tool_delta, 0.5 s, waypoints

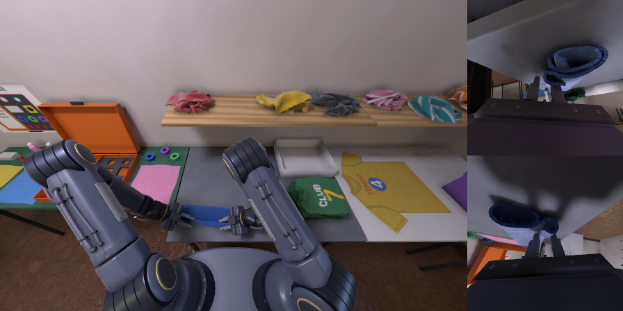R -50 740 241, -74 67 4, 14 22 -96, 22. L -197 740 252, 74 67 -5, 27 -22 94, 22. Base. Head 0 48. Camera 771, 0 74 67, 100 0 0

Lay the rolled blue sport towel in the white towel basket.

R498506500500500506503 L499496500499500494502 B500500500 E501500
